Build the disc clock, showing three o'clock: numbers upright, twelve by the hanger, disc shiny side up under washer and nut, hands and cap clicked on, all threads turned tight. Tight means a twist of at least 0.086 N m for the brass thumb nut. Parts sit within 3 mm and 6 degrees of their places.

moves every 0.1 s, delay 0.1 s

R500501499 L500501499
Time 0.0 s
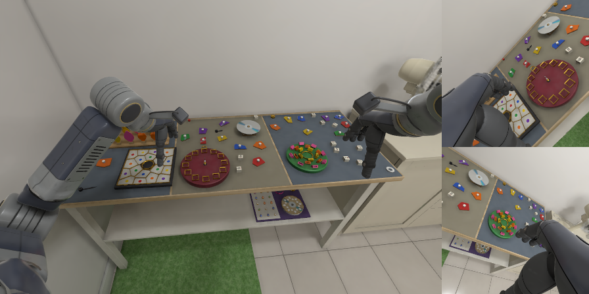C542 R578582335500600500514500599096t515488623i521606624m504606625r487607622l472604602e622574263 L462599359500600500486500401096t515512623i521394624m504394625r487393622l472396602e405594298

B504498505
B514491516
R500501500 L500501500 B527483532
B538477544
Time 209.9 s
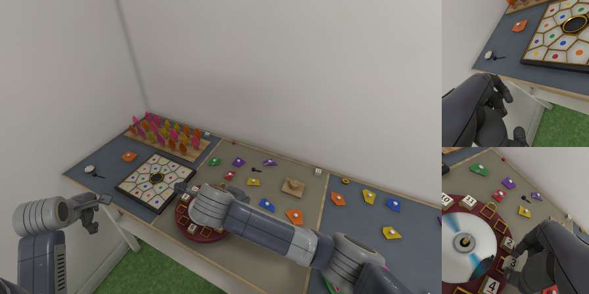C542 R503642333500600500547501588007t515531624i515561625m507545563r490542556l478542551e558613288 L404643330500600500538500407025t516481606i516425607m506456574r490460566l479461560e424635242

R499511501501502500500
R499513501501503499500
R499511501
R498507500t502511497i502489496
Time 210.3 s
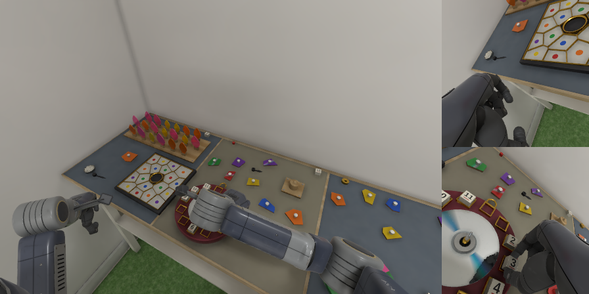C542 R504646334500600500550500586007t515531624i515561625m507545563r490542556l478542551e558615287 L404643330500600500538500407025t516481606i516425607m506456574r490460566l479461560e423635242

R498503500t501504499i501496499
Rt500499500i500501500
Rt500498500i500502500
Rt500497500i500503500
Rt500497500i500503500
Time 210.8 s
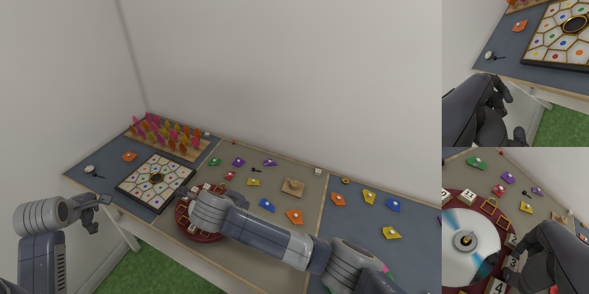C542 R504647334500600501550499586009t515529624i516562625m507545563r490542556l478542551e558615286 L404643330500600500538500407025t516481606i516425607m506456574r490460566l479461560e424635242

hold
R499501500
Ri499502500m500499505r500499504l500500502
Rm500498507l501498505
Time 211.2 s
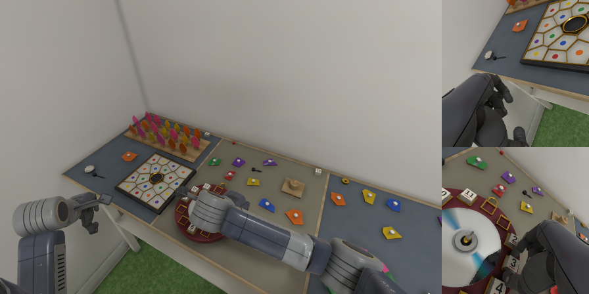C542 R504647334500600500550500586013t515527624i516565625m507545563r490542556l478542551e558615286 L404643330500600500538500407025t516481606i516425607m506456574r490460566l479461560e424635242

Rm499498507r500499503l500499504
Rm499500505r500500502
Ri500501500m500500502r500500502l500500502
Rm500501501
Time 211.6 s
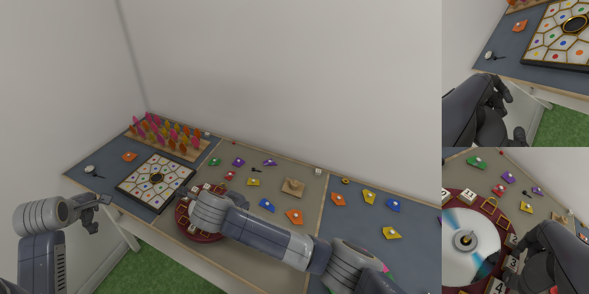C542 R504647334500600500550500586013t515526624i515566625m506543571r490541561l478541556e558615286 L404643330500600500538500407025t516481606i516425607m506456574r490460566l479461560e424635242

Ri500502500r500500502
R499501501l501499501
R499502502r500499501
Rr500499501
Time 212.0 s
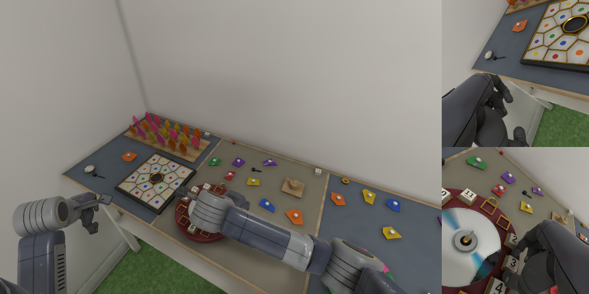C542 R504647334500600501550499586013t515526624i515566625m506543571r490541563l479540558e558615286 L404643330500600500538500407025t516481606i516425607m506456574r490460566l479461560e424635242

hold
Ri499504501
hold
R499499501
R499495501i500505501
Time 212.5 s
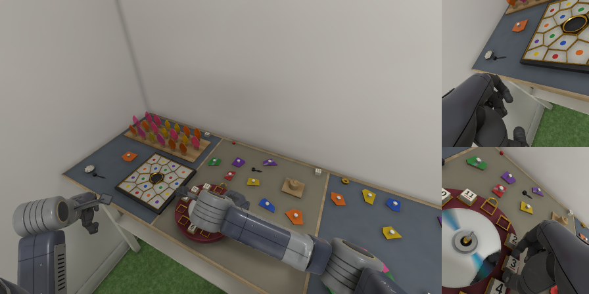C542 R504647334500600501550499586013t515526624i515566625m506543571r490540564l479539558e558615286 L404643330500600500538500407025t516481606i516425607m506456574r490460566l479461560e424635242

R501491500
R504488499500501500500
R515488497500503500500i500498500m500500501r500500501l500500501e523501493
R529492496499506500500m500500502r500500502e532505486
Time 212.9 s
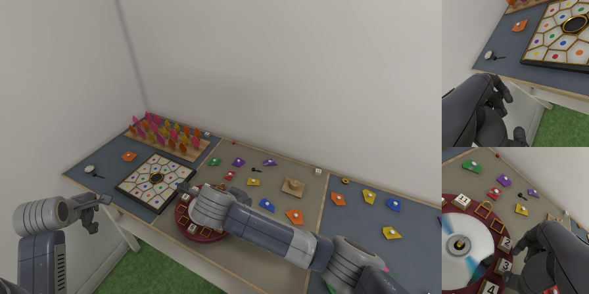C542 R506643334500600501551499586015t515526624i515570626m506543571r490540564l479539558e558614287 L404643330500600500538500407025t516481606i516425607m506456574r490460566l479461560e424635242

R543497494499508500500t500496500i500501499l500500501e540510476
R554500492500510500500m500500502l500500501e545513467
R560501490500511500500r500500501e546513460
R562501490500511500500e544512455
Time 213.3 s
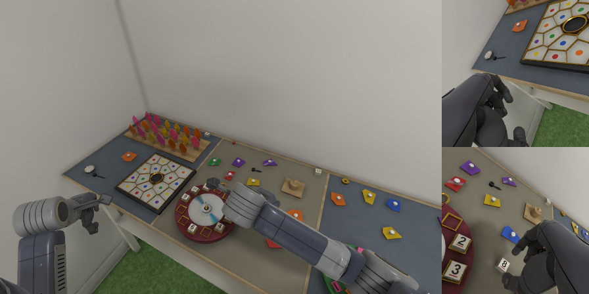C542 R527641331499600500562500578019t515523624i515570625m506543573r490540565l478539559e570617281 L404643330500600500538500407025t516481606i516425607m506456574r490460566l479461560e424635242

R562501490499511499500e539510453
R563501491499512499500e534507453
R563501492500512499500e531505452
R563501492500512499500e526504452
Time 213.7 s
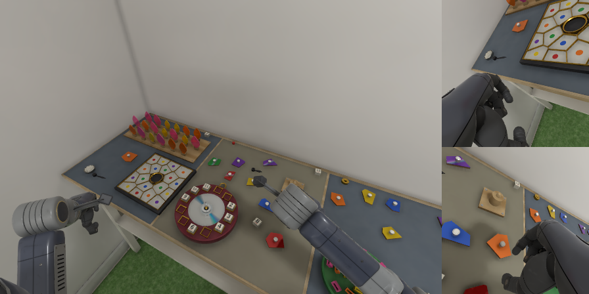C542 R555641327499600500575501566019t515523624i515571625m506543574r490540566l478539559e584620265 L404644330500600500538500407025t516481606i516425607m506456574r490460566l479461560e423635242

R563501491500512499500e522502454
R563501491500512500500e518500457
R563501491499512500500e515498461
R563500492499512499500e513496466
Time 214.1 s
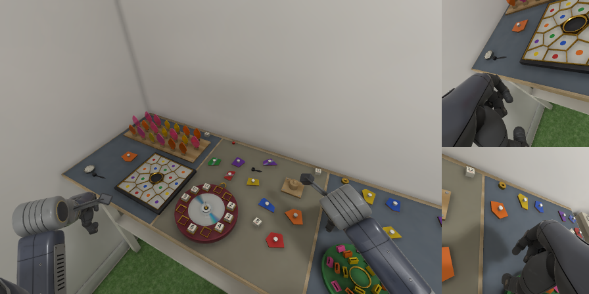C542 R583642323499600500585501552019t515523624i515571625m506543574r490540566l478539559e592621250 L404643330500600500538500407025t516481606i516425607m506456574r490460566l479461560e423635242

R563500492500512499500e512495471
R563501491500512499500e511494475
R563501491500512499500e511493479
R563500491500512499500e511491484
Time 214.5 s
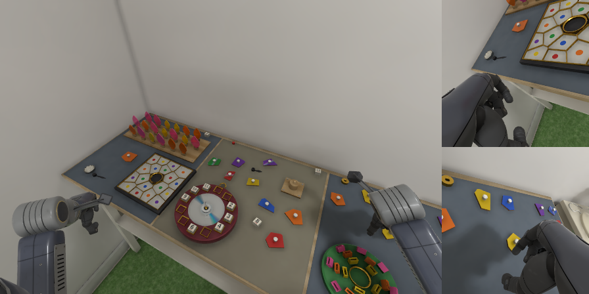C542 R611642320500600499593501536019t515523624i515571625m506543574r490540566l478539559e597619240 L404644330500600500538500407025t516481606i516425607m506456574r490460566l479461560e423635242

R563500491500512500500e512489489
R563501491501512500500e513487493
R562501491501512499500e514486498
R562500491500512499500e514484503
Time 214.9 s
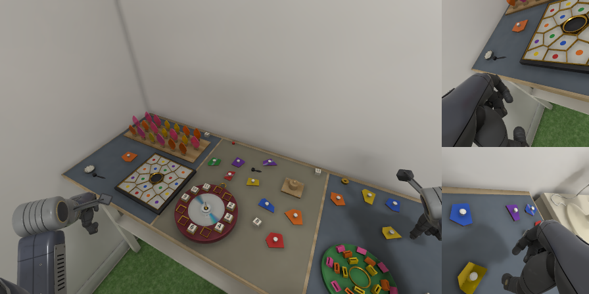C542 R640643316499600500598501518019t515523624i515571625m506543574r490540566l478539559e602614237 L404644330500600500538500407025t516481606i516425607m506456574r490460566l479461560e423635242

R556501492500510499500e513483507
R546504494500509499500e510485508
R532506495500506499500
R517506497500503499500
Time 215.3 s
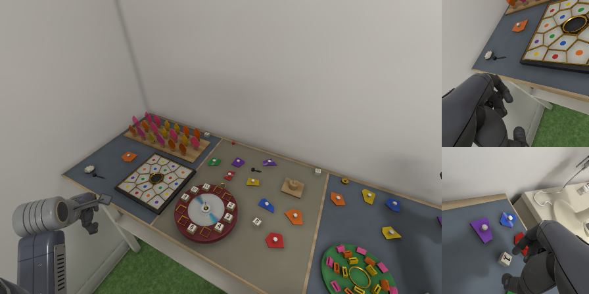C542 R663644313499600499600501503019t515523624i515571625m506543574r490540566l478539559e607608239 L404644330500600500538500407025t516481606i516425607m506456574r490460566l479461560e423635242

R506504499
hold
hold
hold
